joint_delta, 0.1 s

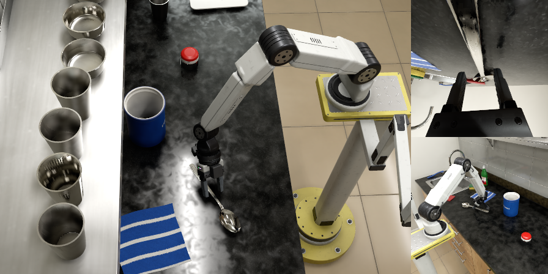R joints -15 54 100 66 43 -162, 523 234 36, -10 61 -78, -87 -43 -22, 41. Camera 639 956 1476, -6 -53 -84, -100 6 4

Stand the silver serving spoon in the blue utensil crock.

R496517491512494489500
